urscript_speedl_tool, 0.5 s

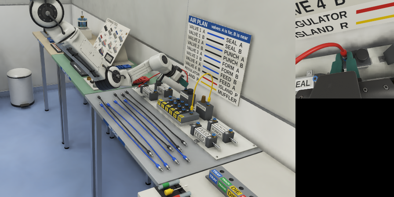R 234 638 1594, 67 64 37, 48 0 -88, 12. Base. Camera 1615, 2 42 91, 100 -5 0

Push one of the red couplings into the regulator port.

speedl(in_tool([-0.014, -0.001, 0.010, 0.00, 0.00, 0.00]), a=5)
rq_move(254)
set_base([0.000, 0.000, 0.000])
